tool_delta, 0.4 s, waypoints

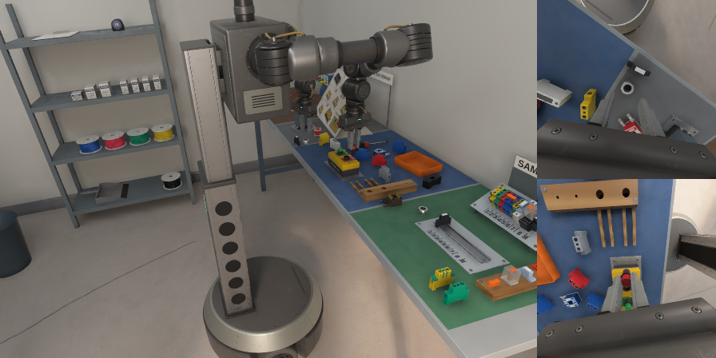R 274 556 1228, 0 100 0, -91 -1 -42, 15. L 131 622 1611, 0 100 0, -57 0 82, 41. Base. Camera 698, -4 48 88, 100 8 0

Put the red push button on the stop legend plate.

R442487521500500500485 L500500500 B500500500
